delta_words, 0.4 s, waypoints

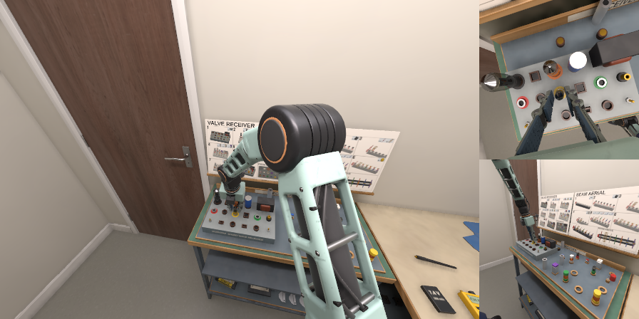R -21 609 511, 4 97 24, 98 0 -19, 28. Base. Camera 714, 0 55 84, 100 0 0

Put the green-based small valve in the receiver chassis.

R right 20 up 54 near 2 tipaway 0 B500500500
